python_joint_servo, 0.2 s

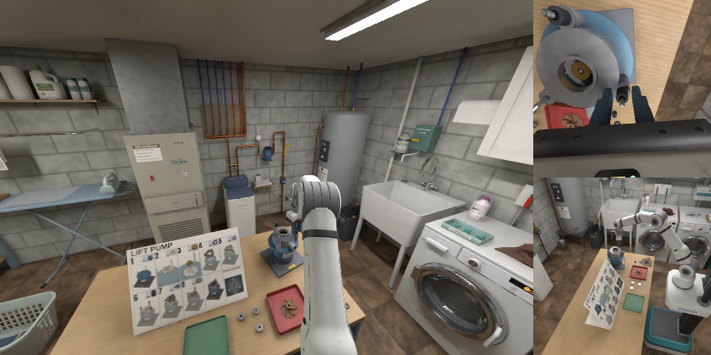R joints 23 42 77 0 61 -37, 646 -248 186, 0 0 -100, 24 -97 0, 26. Torso joints 592. Base. Camera 12 121 780, 87 -29 -39, -32 -95 0
arm.servo_j([0.401, 0.726, 1.351, 0.004, 1.061, -0.649])
arm.gripper.move(0.026)
torso.move(0.592)
base.move(0.000, 0.000, 0.000)

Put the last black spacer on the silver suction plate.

arm.servo_j([0.401, 0.718, 1.344, 0.004, 1.076, -0.649])
base.move(0.000, 0.000, -0.001)
